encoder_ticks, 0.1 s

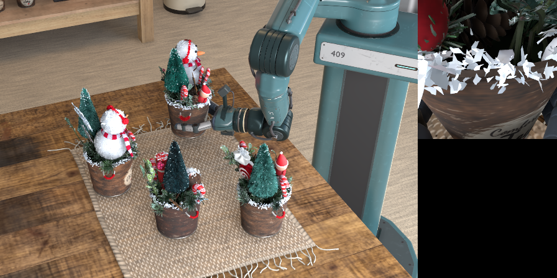R joints 76 -72 102 103 -99 87 -65, 268 -371 66, 6 -99 -12, -100 -6 0, 84, tips 0 -49 122, 10 50 123, -10 49 123. Torso joints 736. Camera 1567 178 1021, -76 -29 -59, -36 93 2
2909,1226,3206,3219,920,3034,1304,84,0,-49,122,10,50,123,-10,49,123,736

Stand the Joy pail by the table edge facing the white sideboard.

2903,1159,3221,3268,1043,2970,1372,69,0,-19,121,10,23,123,-10,23,123,734
